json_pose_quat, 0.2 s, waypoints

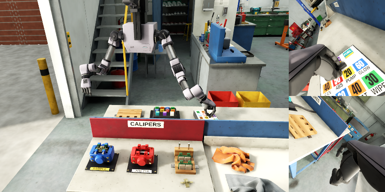R 500 -329 149, 0 0 -100, 90 44 0, 24, tips 16 20 108, 23 73 110, 5 43 74, -11 40 66, -27 38 60. L 496 636 60, 0 0 -100, 24 -97 0, 13, tips 15 -32 124, 22 -61 125, 5 -59 125, -11 -40 66, -27 -38 60. Base. Camera 1873 482 884, -87 -22 -45, -23 97 -3
{"right": {"position": [0.500, -0.329, 0.149], "rotation": [0.000, -0.531, -0.847, -0.001], "gripper": 0.024, "thumb": [0.016, 0.020, 0.108], "index": [0.023, 0.073, 0.110], "middle": [0.005, 0.043, 0.074], "ring": [-0.011, 0.040, 0.066], "little": [-0.027, 0.038, 0.060]}, "left": {"position": [0.496, 0.636, 0.060], "rotation": [0.000, 0.993, 0.120, -0.001], "gripper": 0.013, "thumb": [0.015, -0.032, 0.124], "index": [0.022, -0.061, 0.125], "middle": [0.005, -0.059, 0.125], "ring": [-0.011, -0.040, 0.066], "little": [-0.027, -0.038, 0.060]}, "base": [0.000, 0.000, 0.000]}

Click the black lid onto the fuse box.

{"right": {"position": [0.500, -0.330, 0.149], "thumb": [0.016, 0.019, 0.109], "index": [0.024, 0.073, 0.110], "middle": [0.005, 0.043, 0.075], "ring": [-0.012, 0.041, 0.065]}, "left": {"position": [0.496, 0.635, 0.059], "rotation": [0.001, 0.993, 0.120, -0.001], "gripper": 0.006, "thumb": [0.015, -0.034, 0.124], "index": [0.021, -0.055, 0.125], "middle": [0.005, -0.054, 0.125]}}
